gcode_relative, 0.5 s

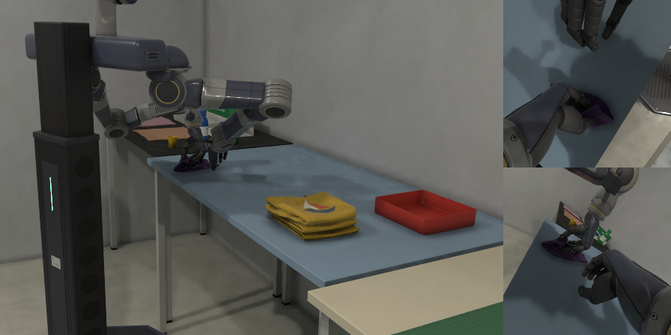R 449 -37 54, 28 32 -91, 60 67 42, 20, tips 15 30 125, 21 64 125, 4 65 125, -13 65 122, -28 67 109. L 463 114 33, -36 42 -83, -55 63 56, 9, tips 15 -34 125, 21 -57 125, 4 -58 126, -13 -52 122, -28 -53 109. Base. Camera -1016 -1417 564, 75 61 -25, 64 -77 2

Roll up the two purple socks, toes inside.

T1 G91 G1 X0.0 Y0.0 Z0.0 A0.0 B0.0 C0.0 S20.4
T2 G91 G1 X8.9 Y-9.2 Z2.5 A-12.3 B-10.1 C1.5 S34.7
T2 M100 (thumb) -0.1 9.5 0.1
T2 M100 (index) 0.1 -12.5 0.1
T2 M100 (middle) 0.0 -10.6 0.0
T2 M100 (ring) -0.1 -16.8 0.0
T2 M100 (little) 0.6 -16.7 -0.8
